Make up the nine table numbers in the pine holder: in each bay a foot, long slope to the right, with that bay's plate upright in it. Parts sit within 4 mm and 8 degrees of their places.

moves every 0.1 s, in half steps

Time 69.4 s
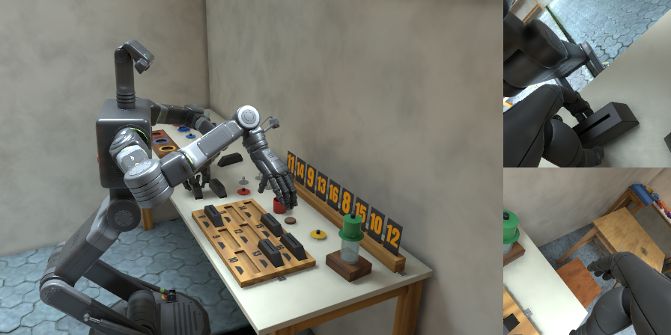C524 R517642523501600501572500430096t515488623i521606624m504606625r487607622l472604602e437620497 L441707674500600500595500530040t515481625i524426625m506426625r490460566l478461559e430653745

Lt500496500i500505500m500505500
Lt500496500i500505500
Lt500496500i500505500m500505500
Lt500495500i500505500m500505500
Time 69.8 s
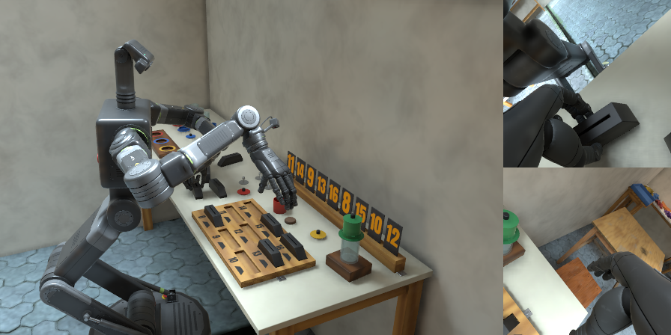C524 R517642523501600501572500430096t515488623i521606624m504606625r487607622l472604602e437620497 L441707674500600500595500530031t515477625i524431625m506431625r490460566l478461559e430653745

Lt499500500i500501500
Lt500495499i500502500m500501500
Lt501488497i499504498m500503498r500500497l501500498
Lt502481495i499507498m500506497
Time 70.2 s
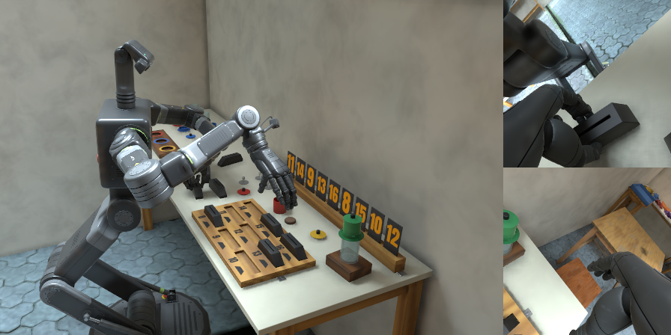C524 R517642523501600501572500430096t515488623i521606624m504606625r487607622l472604602e437620497 L441707674500600500595500530028t515475624i523433625m506432625r490460565l479461558e430653745

L498496501i499508498m500507497l501499497
L498480501i499509498m500508498r500500497
L500460500l500500498
L505432493t501483496m499508497r500500497l500500498
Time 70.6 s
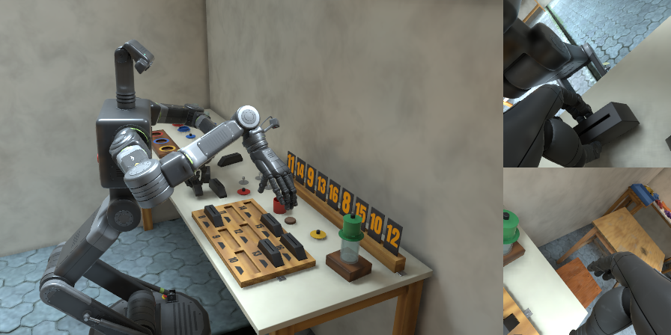C524 R517642523501600501572500430096t515488623i521606624m504606625r487607622l472604602e437620497 L441702674500600500595499530027t516475624i523433625m507433625r491460561l479460555e431652745

L513414481500498500500r500500497l500500498e532460488
L532422454500496500500e555464466
L551446430500494500500r499499497l500499498
L565470413500494500500
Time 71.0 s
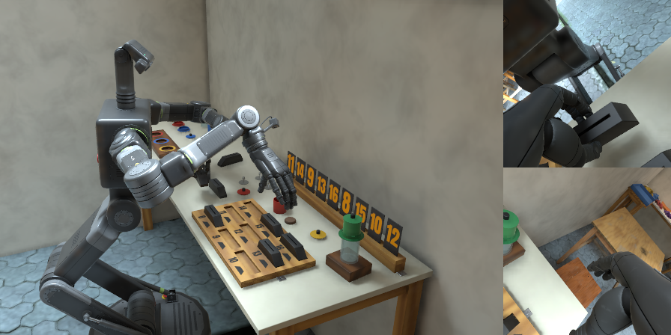C524 R516642523501600501572500430096t515488623i521606624m504606625r487607622l472604602e437620497 L448688663501600500595499533027t516475624i523433625m506433625r490459558l479459553e441646739

L570486409498494501500
L568496407500494500500r500499498l500499498
L568498410500494500500e557494409
L567498409499494498500e551490406
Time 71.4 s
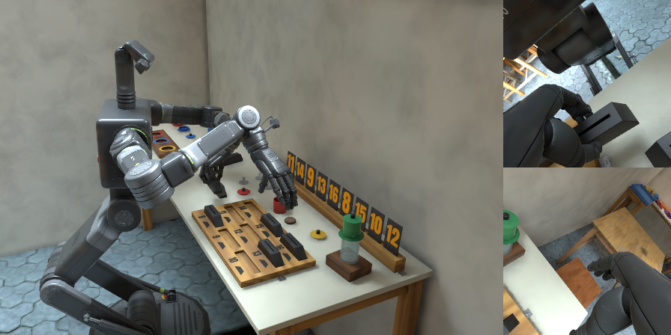C524 R517642523501600501572500430096t515488623i521606624m504606625r487607622l472604602e437620497 L463687644499600501593501537027t516475624i523433625m506433625r490458556l478458551e454646721

L568500410499494498500e544492404
L567504409499494498500e538494399
L568510410499494498500
L562526418
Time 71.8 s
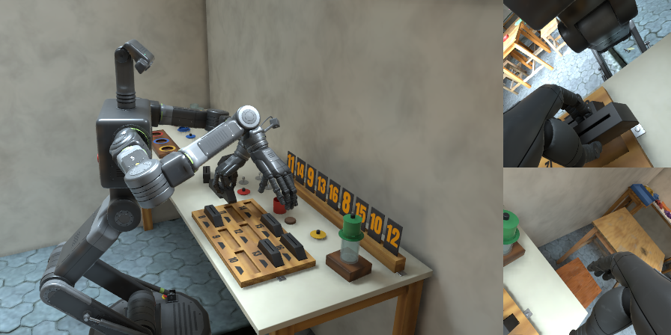C524 R517642523501600501572500430096t515488623i521606624m504606625r487607622l472604602e437620497 L475688628499600500592501540027t516475624i523433625m506433625r490458556l478458551e462644700

L551544433500496497500e514504412
L530550458e507498444
L513546484e502500475
L503528500
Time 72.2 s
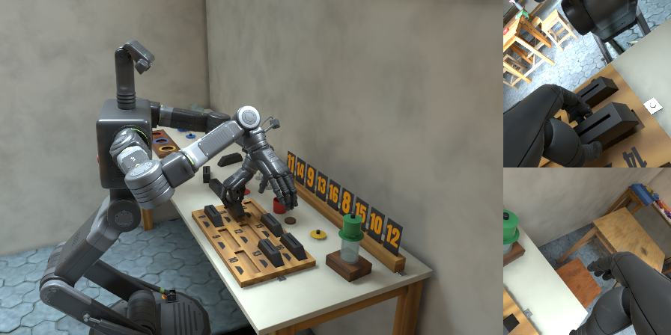C524 R517642522501600501572500430096t515488623i521606624m504606625r487607622l472604602e437620497 L482697618500600501591500542027t516475624i523433625m506433625r490458556l478458551e464645688

hold
hold
hold
L497502503500502500500
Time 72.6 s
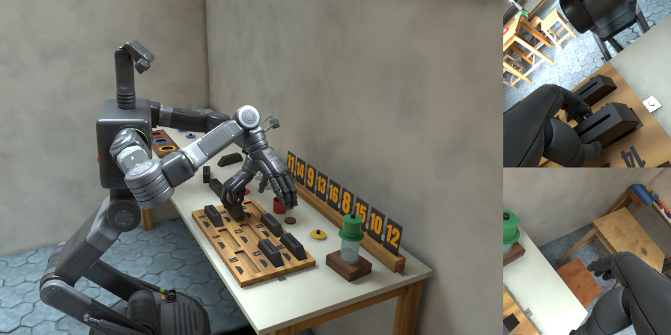C524 R517642523501600501572500430096t515488623i521606624m504606625r487607622l472604602e437620497 L483699618500600501591500541027t516475624i523433625m506433625r490458556l478458551e464645688

L498506504501504502500
L498508504
L497508503
L497510503
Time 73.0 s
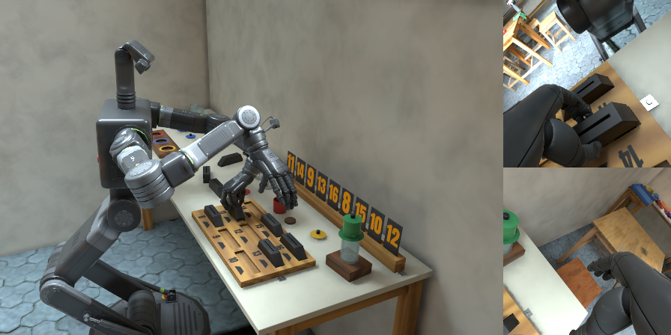C524 R517642523501600501572500430096t515488623i521606624m504606625r487607622l472604602e437620497 L482701618499600501592500540027t516475624i523433625m506433625r490458556l478458551e464646687

L497512503t500483496r500499500
L498512501
L498512501
hold
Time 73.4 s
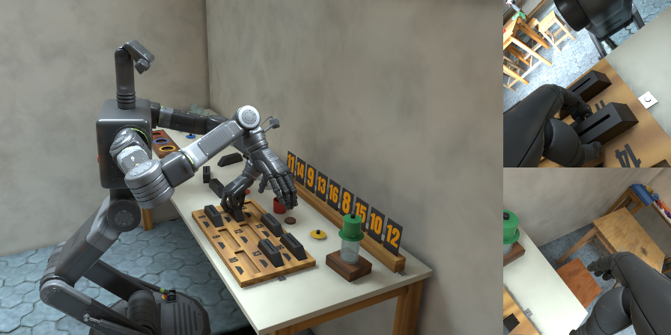C524 R517642523501600501572500430096t515488623i521606624m504606625r487607622l472604602e437620497 L482704618499600501592500540027t515475624i523433625m506433625r490457556l478458551e464648686

hold
L498498501
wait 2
Lt500491498i500505499m500504499
Lt500501500i500501500m500501500
Li500499500m500499500
Lt500501500i500498500m500498500
Lt500501500i500497500m500497500
L497494503t500502500i500497500m500497500
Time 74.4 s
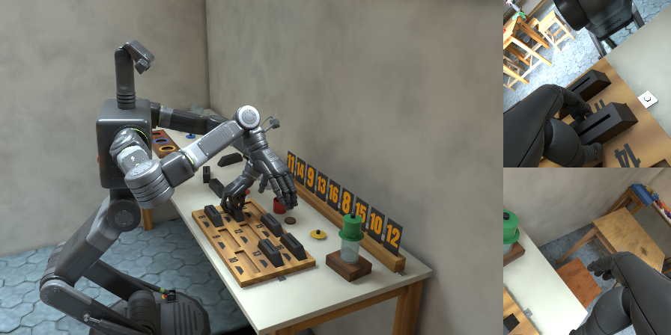C524 R517642523501600501572500430096t515488623i521606624m504606625r487607622l472604602e437620497 L483704618499600501592500540031t515477625i523431626m506431625r490457556l478458551e464648686

L497480503t500508500i500492500m500492500r500500503l500501503
L498462504r500501504
L505442522500496500500i500494500m500494500r500502507l501502506
L512434545500490500500l500501504e502462546
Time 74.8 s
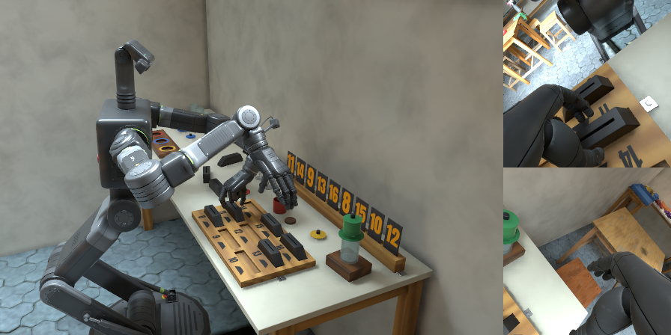C524 R517642523501600501572500430096t515488623i521606624m504606625r487607622l472604602e437620497 L483698619499600501591500541046t515484625i524423626m506423625r490459560l478460554e464645688

L521448574500478500500r500500504l500500503
L525470591500468500500r500500502l500500502
L528488600500462500500r500500502
L528494600500460500500m501500500
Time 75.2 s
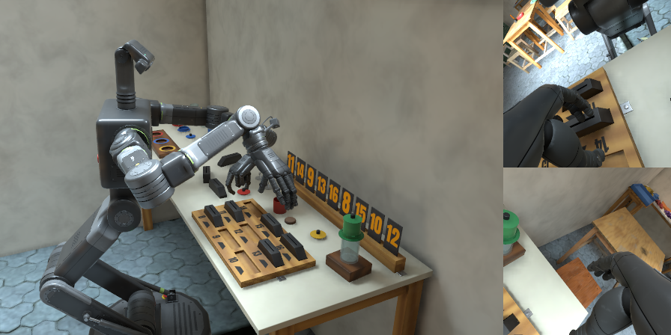C524 R517642523501600501572500430096t515488623i521606624m504606625r487607622l472604602e437620497 L488690636499600501581500558048t515485625i524422626m506422625r490459564l478460558e462642705

L528498597500460500500l501500501e469496584
L528498597500460500500r500500501e465494580
L526498599500462500500e461496575
L523498601500462500500l500501501e458500570
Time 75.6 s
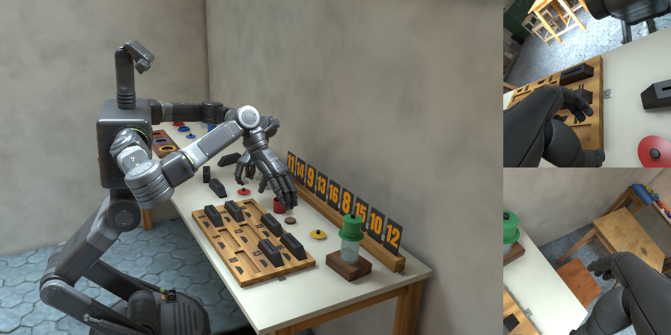C524 R517642523501600501572500430096t515488623i521606624m504606625r487607622l472604602e437620497 L494690656499600501562500579048t515485625i524422626m507422625r490459566l479460559e455641722

L518498601499462498500e455498570
L513498605500460500500e451496568
L507500604500460500500e448496565
L502498604500460500500e443496562
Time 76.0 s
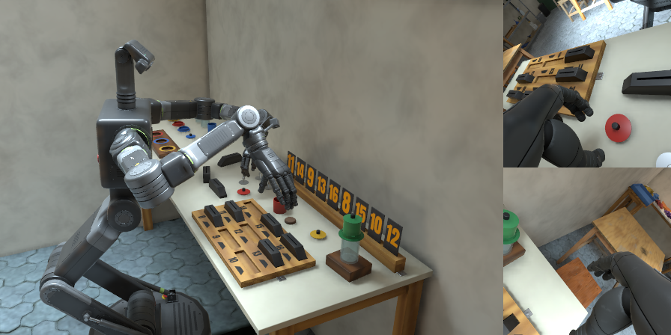C524 R517642523501600501572500430096t515488623i521606624m504606625r487607622l472604602e437620497 L497690674499600500541501591048t515485625i524422626m507422625r490459566l479461560e445641736

L496498603502462499500e438496560
L490498603502462499500e436494557
L483498604500460500500e430494557
L478498600499460498500e425494554
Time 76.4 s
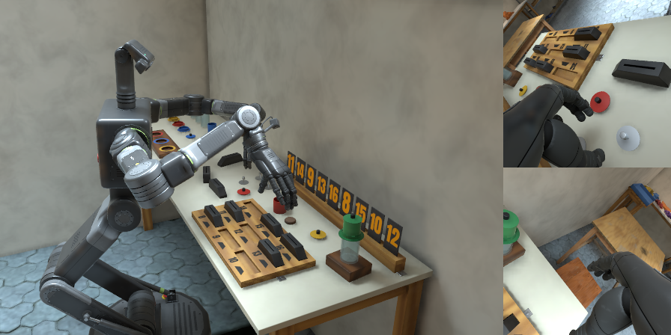C524 R517642523500600501572500430096t515488623i521606624m504606625r487607622l472604602e437620497 L496690697499600500512500599048t515485625i524422626m507422625r490459566l479461560e431640748

L472498600500462500500e421494549
L467498600500462500500e421492543
L461498596500462500500e416490540
L458498596502460499500e412488536
